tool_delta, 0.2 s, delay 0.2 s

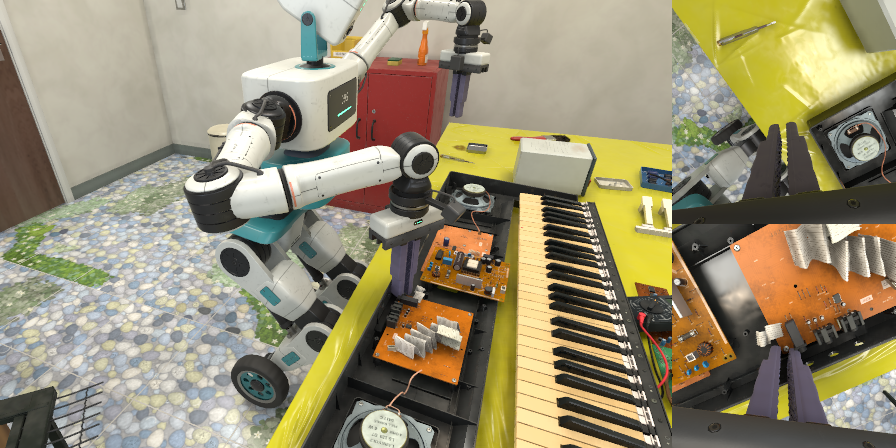R 122 478 595, 1 100 0, -85 1 -53, 10. L 353 309 1198, 0 100 0, 69 0 -72, 8. Base. Camera 516, 0 50 87, 100 0 0

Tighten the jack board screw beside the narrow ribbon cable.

R500502500500500500497 L500500500500500500501 B500500500
